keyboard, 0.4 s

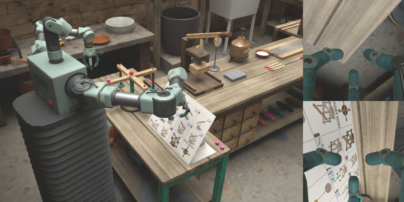R 118 967 1282, 0 100 -1, -99 0 11, 42, tips 0 -29 133, 25 14 133, -25 15 133. L -425 1015 1927, 0 100 -2, 17 -2 -99, 39, tips 0 28 147, 24 -14 146, -24 -14 147. Base. Camera 1959, 0 56 83, 100 1 0

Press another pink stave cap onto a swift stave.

R> x1 L> a35 f70 w60 x1
